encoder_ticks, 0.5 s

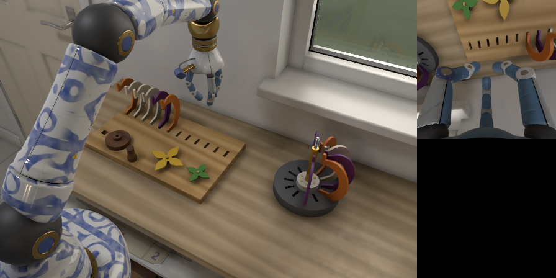R joints 4 40 7 70 -6 71 -45, 619 -1 201, 0 -2 -100, 66 76 -2, 25, tips 0 -21 146, 17 10 146, -18 10 147. Torso joints 572. Base. Camera -85 -449 816, 62 39 -68, 52 -85 -2
2088,2503,2126,2845,1979,2851,1534,25,0,-21,146,17,10,146,-18,10,147,572,0,0,2048

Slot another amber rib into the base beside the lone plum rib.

1997,2567,2220,2775,1911,2858,1305,25,0,-21,147,17,10,146,-18,10,147,572,0,0,2048
